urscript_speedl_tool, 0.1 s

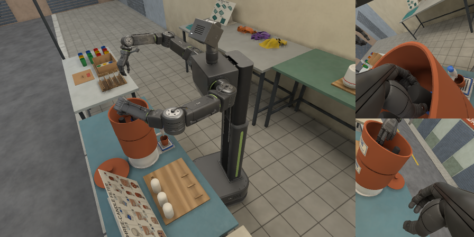R -420 673 1258, 0 100 0, -49 0 -87, 22, tips 13 22 105, 20 57 105, 5 56 105, -8 34 56, -18 33 50. L -318 771 890, 0 100 -1, -1 -1 -100, 29, tips 14 -19 104, 20 -61 105, 5 -61 105, -8 -34 48, -18 -35 43. Base. Camera 1858, -7 66 75, 99 11 0

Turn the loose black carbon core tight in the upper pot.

speedl(in_tool([0.000, 0.000, 0.000, 0.00, 0.00, 0.00]), a=5) # right
rq_move(184) # right
set_thumb([0.000, 0.000, 0.000]) # right
set_index([0.000, 0.000, 0.000]) # right
set_middle([0.000, 0.000, 0.000]) # right
set_ring([0.000, 0.000, 0.000]) # right
set_little([0.000, 0.000, 0.000]) # right
speedl(in_tool([0.000, 0.000, 0.000, 0.01, -0.06, -0.32]), a=5) # left
rq_move(203) # left
set_thumb([-0.001, 0.051, 0.010]) # left
set_index([0.000, -0.030, 0.010]) # left
set_middle([0.000, -0.031, 0.011]) # left
set_ring([0.000, 0.000, 0.000]) # left
set_little([0.000, 0.000, 0.000]) # left
set_base([0.000, 0.000, 0.00])
